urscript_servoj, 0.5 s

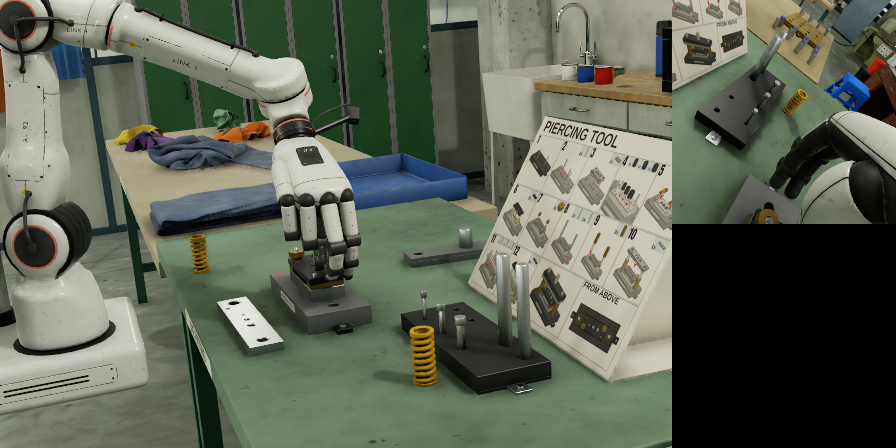R joints 20 -2 117 -60 68 71, 472 -275 91, 0 1 -100, 1 -100 -1, 42, tips 12 32 177, 33 96 179, 9 96 178, -14 57 94, -30 56 84. Torso joints 397. Base. Camera 129 -1501 469, 27 93 -24, 95 -30 -9
servoj([0.3540, -0.0279, 2.0391, -1.0434, 1.1868, 1.2375])
rq_move(176)
set_thumb([0.012, 0.032, 0.177])
set_index([0.033, 0.096, 0.179])
set_middle([0.009, 0.096, 0.178])
set_ring([-0.014, 0.057, 0.094])
set_little([-0.030, 0.056, 0.084])
set_torso([0.397])
set_base([0.000, 0.000, 0.0000])

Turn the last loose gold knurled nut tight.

servoj([0.2620, 0.0289, 1.9775, -1.0711, 1.2522, 1.2966])
rq_move(189)
set_thumb([0.023, 0.038, 0.177])
set_middle([0.009, 0.095, 0.178])
set_little([-0.030, 0.056, 0.085])
set_base([0.000, 0.000, 0.0001])
